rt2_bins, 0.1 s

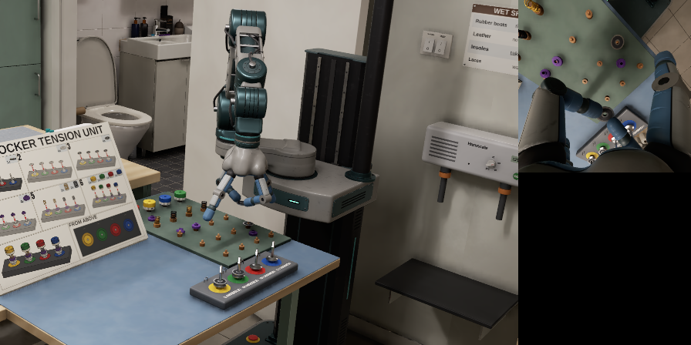R 427 103 101, 1 0 -100, 11 99 0, 17, tips 0 -17 127, 109 0 150, 0 18 128, -112 0 148. Base. Camera 1753 1059 722, -78 -54 -31, -59 80 9

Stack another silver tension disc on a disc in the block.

0 139 142 128 128 128 137 252 128 128 128 128 128 128 128 128 128 128 128 128 128 128 128
